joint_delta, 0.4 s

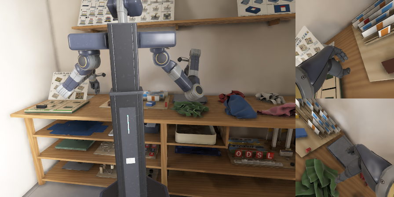R joints 94 46 -43 110 61 -102 -16, 352 -462 223, 0 0 -100, 100 0 0, 96, tips 15 -12 123, 21 106 124, 4 106 125, -13 107 122, -28 104 102. L joints 55 52 -69 90 36 -70 18, 576 278 117, 2 4 -100, -100 5 -2, 29, tips 15 -25 124, 24 -69 125, 6 -68 125, -10 -40 67, -21 -39 60. Torso joints 559. Base. Camera -1042 -28 477, 96 -8 -26, -9 -100 -3

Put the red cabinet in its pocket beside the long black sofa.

R500501501500501499501500 L416510475517573521424499t500499500i500500500m500500500r500500499l500500500 T499 B500500500
